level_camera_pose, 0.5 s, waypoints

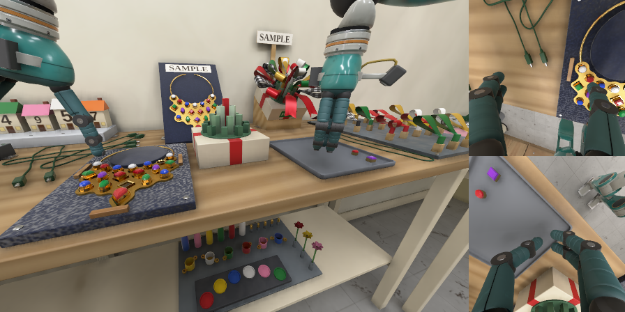R 179 100 316, 0 100 0, -45 0 -89, 12, tips 0 -15 145, 12 14 147, -12 14 146. L -304 77 247, -25 97 -7, 92 26 29, 126, tips 0 75 146, 12 -74 147, -12 -74 147. Base. Head -16 23. Camera 1009, 0 38 92, 100 0 0
R545525329500600500455500411012t500500500i500500500m500500500 L424519312475597493592526529126t500500500i500500500m500500500 B500500500 E500500

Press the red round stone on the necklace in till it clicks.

R572528336500600500451500413012m500499500 Lt500500499
